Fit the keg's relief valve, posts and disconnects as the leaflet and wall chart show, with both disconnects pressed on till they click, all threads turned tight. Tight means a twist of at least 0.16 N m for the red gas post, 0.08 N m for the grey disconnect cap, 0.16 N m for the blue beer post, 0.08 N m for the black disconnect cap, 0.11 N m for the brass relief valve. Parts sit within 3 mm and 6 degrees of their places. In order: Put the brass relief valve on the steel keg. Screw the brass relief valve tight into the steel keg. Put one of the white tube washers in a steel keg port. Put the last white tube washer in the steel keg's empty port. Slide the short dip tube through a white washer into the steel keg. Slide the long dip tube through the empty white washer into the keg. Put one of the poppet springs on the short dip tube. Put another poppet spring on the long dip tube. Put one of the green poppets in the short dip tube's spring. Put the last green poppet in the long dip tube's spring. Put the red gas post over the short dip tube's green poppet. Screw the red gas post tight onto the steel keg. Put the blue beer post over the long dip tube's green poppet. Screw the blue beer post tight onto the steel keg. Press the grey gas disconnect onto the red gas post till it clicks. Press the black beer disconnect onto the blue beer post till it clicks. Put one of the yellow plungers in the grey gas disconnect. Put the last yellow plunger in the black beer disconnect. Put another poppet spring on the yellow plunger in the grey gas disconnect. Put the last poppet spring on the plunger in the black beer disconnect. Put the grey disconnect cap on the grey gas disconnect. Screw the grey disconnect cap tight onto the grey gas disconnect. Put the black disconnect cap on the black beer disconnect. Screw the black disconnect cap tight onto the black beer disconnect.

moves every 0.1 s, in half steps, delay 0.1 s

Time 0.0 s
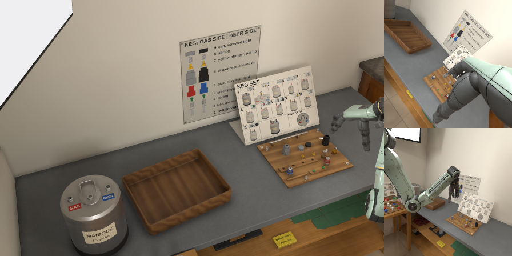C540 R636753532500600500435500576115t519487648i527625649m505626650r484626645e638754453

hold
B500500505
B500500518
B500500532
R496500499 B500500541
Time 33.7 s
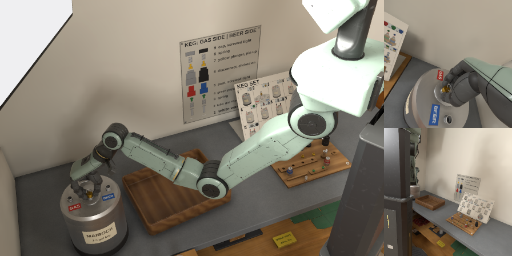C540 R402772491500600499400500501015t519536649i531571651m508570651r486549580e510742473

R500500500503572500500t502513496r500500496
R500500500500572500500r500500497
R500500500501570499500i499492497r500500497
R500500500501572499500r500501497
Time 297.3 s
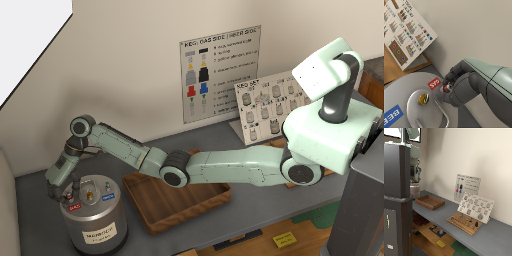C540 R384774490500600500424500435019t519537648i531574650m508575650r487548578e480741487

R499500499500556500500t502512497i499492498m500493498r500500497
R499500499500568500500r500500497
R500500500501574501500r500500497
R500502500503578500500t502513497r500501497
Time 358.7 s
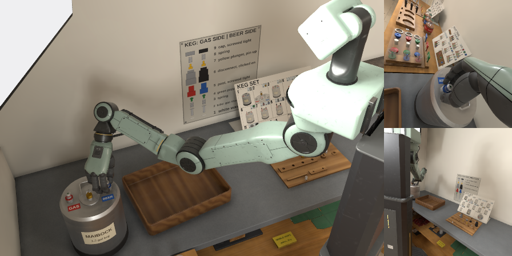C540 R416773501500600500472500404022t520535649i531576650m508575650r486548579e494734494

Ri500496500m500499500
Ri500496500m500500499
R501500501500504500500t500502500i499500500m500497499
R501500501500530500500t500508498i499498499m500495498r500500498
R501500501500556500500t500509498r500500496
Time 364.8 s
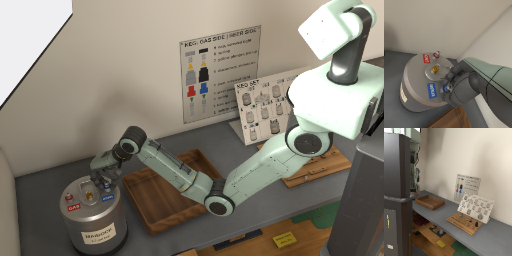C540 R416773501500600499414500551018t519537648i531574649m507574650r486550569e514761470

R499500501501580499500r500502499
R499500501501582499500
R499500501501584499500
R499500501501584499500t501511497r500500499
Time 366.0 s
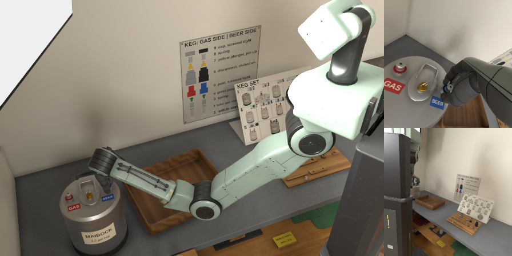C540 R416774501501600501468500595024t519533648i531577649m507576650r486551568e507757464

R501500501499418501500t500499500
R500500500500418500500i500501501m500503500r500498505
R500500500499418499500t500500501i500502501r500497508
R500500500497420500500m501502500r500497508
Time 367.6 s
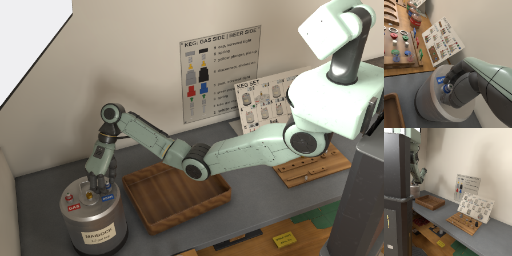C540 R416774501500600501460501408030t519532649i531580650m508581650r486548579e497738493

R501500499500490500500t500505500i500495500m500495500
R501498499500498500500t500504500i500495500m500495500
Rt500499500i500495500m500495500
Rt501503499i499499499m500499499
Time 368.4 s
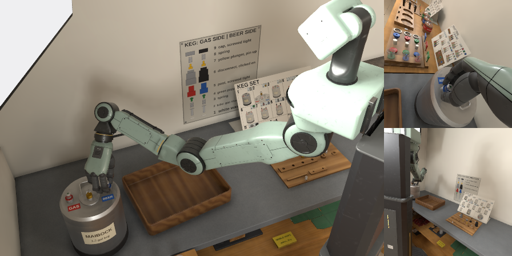C540 R416774501500600500466500406019t519537649i531574650m508575650r486549577e496736494

R500498500501572501500t501514496r500500497
R500500500501578501500r500500497
R500500500500580500500m500493497r500501497
R500500500499582501500r500501497
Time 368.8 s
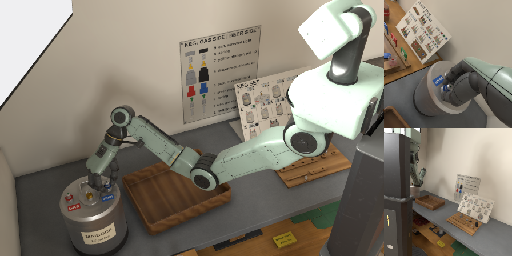C540 R416774501501600500417501444017t520538648i531574650m507574650r486548573e509753486

R500500500501582501500
R500500500500580500500r500501497
R499500499500580500500
R500500500503580500500
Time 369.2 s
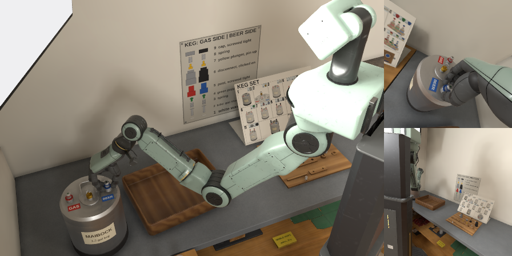C540 R416774501500600499400500504017t520538648i531574650m508574650r486550569e515760477

R499500501503578500500t500513496r500502499
R499500501501578499500
R499500501501580499500
R499500501501580499500
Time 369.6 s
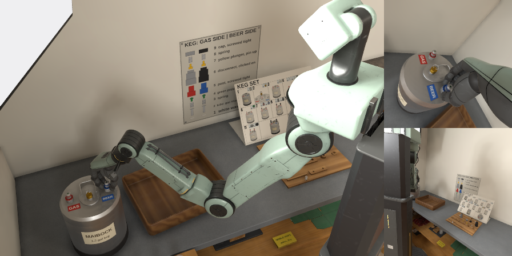C540 R416774501500600499416500554018t520537648i531574650m508574650r486552568e514761470

R501498501501582499500
R501498501501584499500
R500500503501584499500
R501498501503566500500t500507498i499497499m500497499
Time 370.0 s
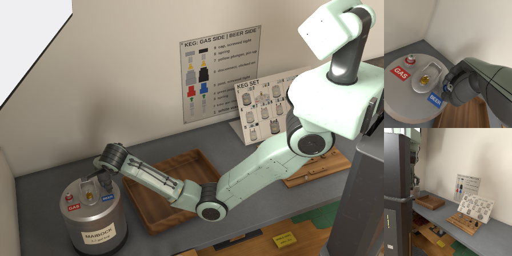C540 R416774501500600499473501596018t519537648i531573650m508574650r486552568e503753463

R501498501503534500500t500501500i500501500m500501500
R503500503500512500500t501500500
Rt501500500i500501500m500501500
R501500501499480499500i500501500m500501500
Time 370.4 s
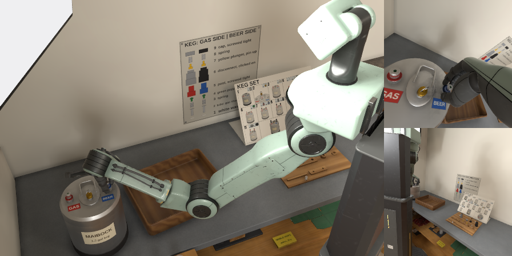C540 R416774501499600500497500600021t520535649i531575650m508575650r486552568e500751463

R500500500500446497500t499500499i500501500m500502500
R500500500500424500500t499497499i500505500m500504500
R501500501499418501500t499496500i500504500m500504500
R501500501499416501500t499497500
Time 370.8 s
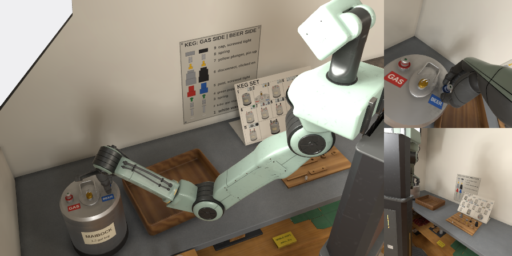C540 R416774501501600500456501590026t520533648i531578650m508578650r486552568e509758466

R501500499500416503500t500499500i500501500m500502500r500498505
R500500500500418503500r500499506
R500500500499420501500r500499506
R500498500499420501500r500499506
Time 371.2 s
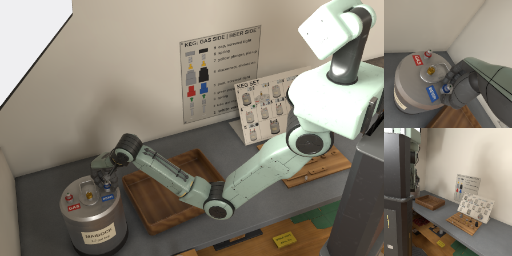C540 R416774501501600501412500547030t519531648i531580650m508580650r486551573e515761472

R500498500499420501500r500498505
R500500500497420500500r500498504
R500500500497418500500
R500498500499416501500
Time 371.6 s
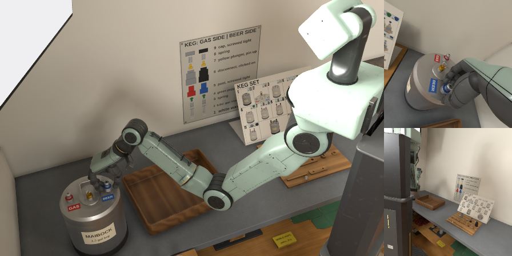C540 R416774501501600501400501495030t519531648i531580650m508581650r486549578e514759479

R500498500499418501500r500500501
R500498500497418500500
R497498500497418500500
R497498500497422500500
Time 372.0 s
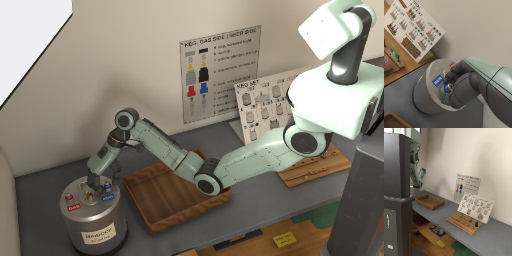C540 R416774501500600501428501430030t519531648i531580650m508581650r486548580e504746490

R500496500497428500500
R501496499500442500500t500502501i500497500m500497500
R500498500500468500500t500503501i500495500m500495500
R500498500500488500500t500504500i499495500
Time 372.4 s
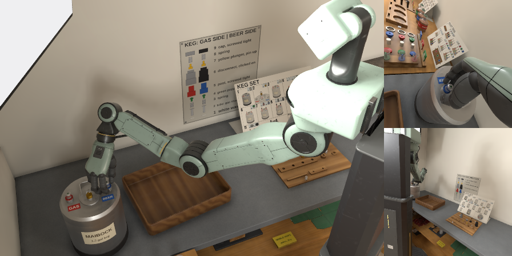C540 R416774501500600500470500405028t519532649i531578650m508579650r486548580e495735494

Rt500506500i499495500m500495500
R500500500500514500500t500505500i500495500m500498500
R500500500500542500500t500501500i500499500m500499500
R500500500500562500500t501505498i499497498m500497498r500500499
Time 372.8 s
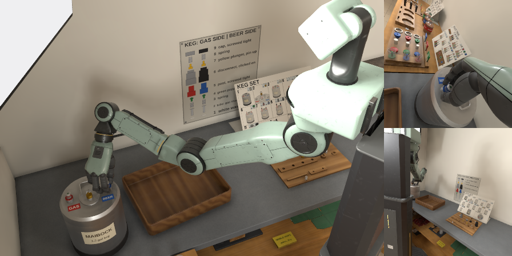C540 R416774501500600500464500407020t519536649i531574651m508576650r486548580e498738493

R501502501500572500500t502511497i499495498m500495498r500500496
R501500501500578500500t502514496i499493498m500494497
R500500500500582500500r500500496
R501500499500582500500i499492498m500493498r500500497
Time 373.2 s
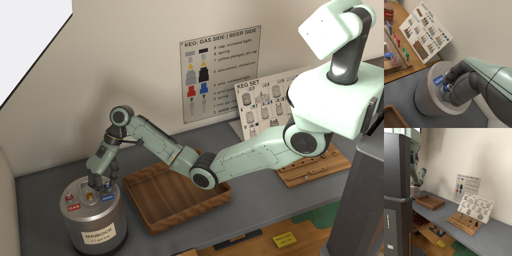C540 R416774501501600500424501435018t519538648i531574650m508575650r486548577e506749489

R501500499501582501500m500493498r500500497
R500500500501580501500r500501497
R500500500500580500500r500501497
R500500500500580500500
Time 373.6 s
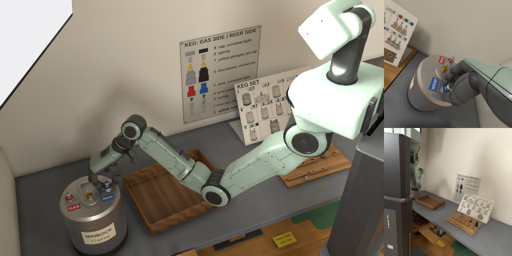C540 R416774501500600500400500493017t519538648i532574650m508575650r486549573e514759479

R500500500503580500500r500501497
R500500500503578500500
R500500500501578499500
R500500500501580499500r500501498
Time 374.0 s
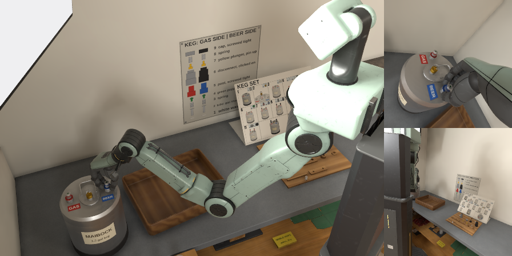C540 R416774501500600500414500552017t520537648i532573650m508574650r486550569e515762471

R500500500501582499500
R501500501501584499500
R501500501501584499500
R501500501501572499500t501508498i499496499m500497499
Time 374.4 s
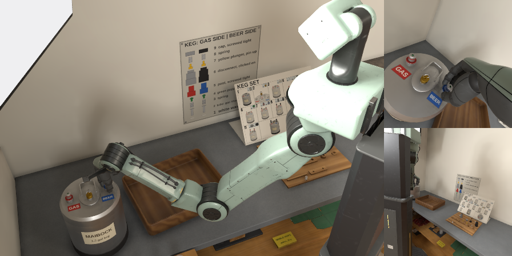C540 R416774501500600499470501595017t520537648i532573650m508574650r486551567e504754464

R501500501501542499500t500502500i500499500m500499500
R501500501501514499500t499500500i500501500m500501500
R501500501500502500500t500500499i500501500m500501500
R501502501500488500500t500500499i500501500m500502500
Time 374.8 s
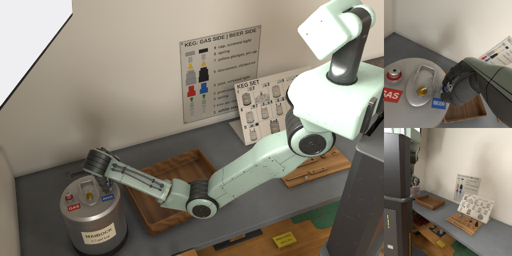C540 R416774501500600500497500600020t520535649i532574650m508575650r486551567e500751463

R500502500500454500500i500501500
R500500500500426500500t500497500i500505500m500504500
R501498501500418500500t500495501i499506500m500505500r500498505
R501498501499416501500t500495501r500499506
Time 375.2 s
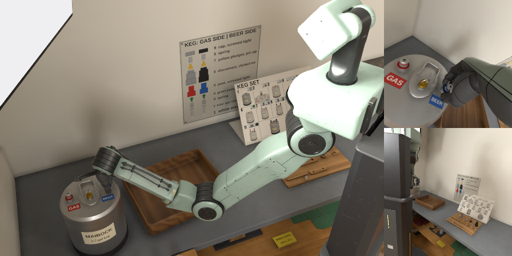C540 R416774501501600500466500594024t520534648i532577650m508577650r486551567e506756464

R500500500499418501500t500499500i499502500r500500508
R500500500499420501500r500499507
R500498500499420501500r500499506
R500498500499418501500
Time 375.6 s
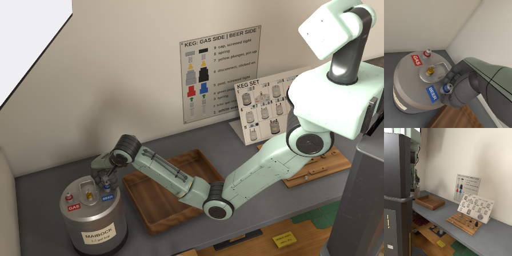C540 R416774501501600500417501556031t520531649i531581650m508581650r486549576e514761470

R499498501497420503500
R499498501497420503500
R500498500499418501500
R499498499499418501500
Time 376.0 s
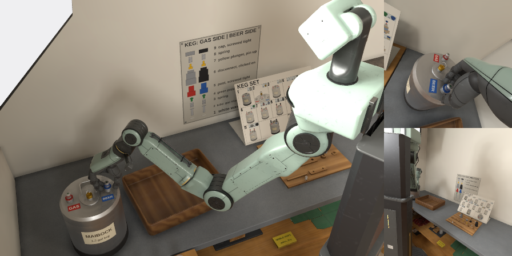C540 R416774501501600501400501498031t520531648i531581650m508581650r486549579e515760478

R497498500497418500500
R499498501497416500500
R499496501497418500500
R500496500497424500500
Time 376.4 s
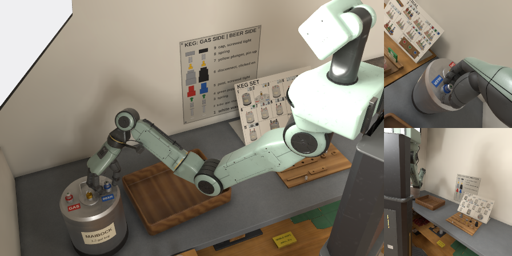C540 R416774501500600501421501438031t520531648i531581650m508581650r486549579e507751488

R500496500497426500500
R500498500500436500500t500502501i500496500m500497500
R500498500500462500500t500504501i500494500m500494500
R500498500500486500500t500505500i500494500
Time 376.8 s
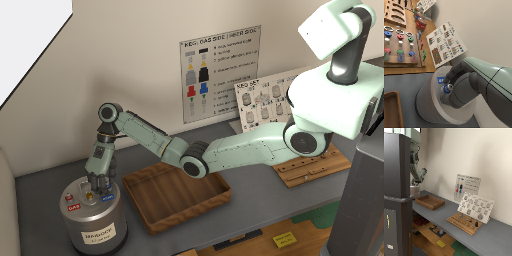C540 R416774501500600500466500406030t520532649i531580650m508581650r486549579e496736494

Rt500506500i500493500m500494500
Rt500506499i500496499m500499499
Rt500505499m500497499
R500500500t501510497i499495498m500495498r500500497
R500500500500508500500t501510497m499494498
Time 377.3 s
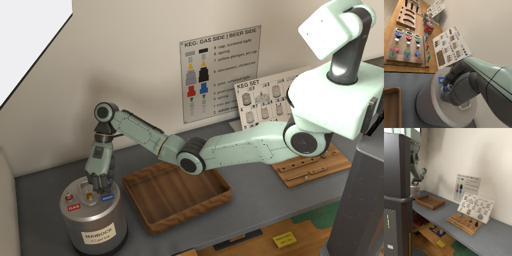C540 R416774501500600500472500404020t520536649i531575650m508576650r486549579e495734494

R501500499500536500500t501511497i499493498m499493498r500500496
R501498499500560500500r500500497
R500498500500568500500t501512497r500500497
R500500500500576500500t502514496i499493498m500493497r500500497
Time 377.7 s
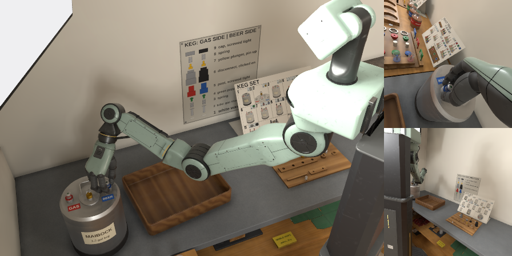C540 R416774501500600500449501414018t519537649i531573650m508575650r486549575e500742492

R500500500499580501500t502515496i498492498r500501497
R500500500500582503500m500493497r500501497
R500500500501582501500r500501497
R500500500500580500500r500501497
